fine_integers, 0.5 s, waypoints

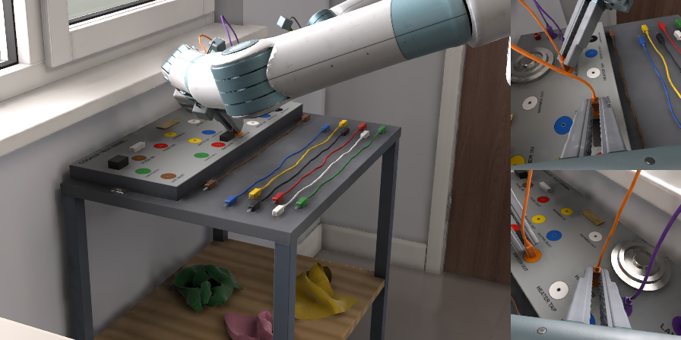R 722 -135 833, 58 51 -64, 66 -75 1, 11. L 677 -14 835, 0 -77 -64, -100 0 -1, 11. Base. Camera -82 1503 1394, 39 -84 -36, -90 -43 1
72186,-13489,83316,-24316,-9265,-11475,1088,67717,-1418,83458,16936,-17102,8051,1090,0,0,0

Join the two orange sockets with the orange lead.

72256,-13528,83494,-24508,-9298,-11167,0,67773,-1474,83631,17069,-17200,7845,0,-2,20,-2
